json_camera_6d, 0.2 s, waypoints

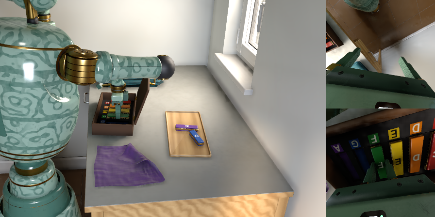R -204 26 1683, -4 88 47, -2 -47 88, 26. L -561 -302 1773, -4 88 47, -82 -30 49, 110. Base. Camera 1617, 4 -88 -47
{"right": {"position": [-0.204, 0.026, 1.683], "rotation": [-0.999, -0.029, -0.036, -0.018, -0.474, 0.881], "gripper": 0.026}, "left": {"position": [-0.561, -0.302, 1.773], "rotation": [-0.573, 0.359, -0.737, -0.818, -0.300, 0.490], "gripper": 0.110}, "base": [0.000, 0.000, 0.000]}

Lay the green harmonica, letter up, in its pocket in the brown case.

{"right": {"position": [-0.204, 0.028, 1.684], "rotation": [-0.999, -0.028, -0.036, -0.018, -0.475, 0.880], "gripper": 0.000}, "left": {"position": [-0.561, -0.302, 1.773], "rotation": [-0.573, 0.360, -0.737, -0.818, -0.300, 0.490], "gripper": 0.110}, "base": [0.000, 0.000, 0.000]}
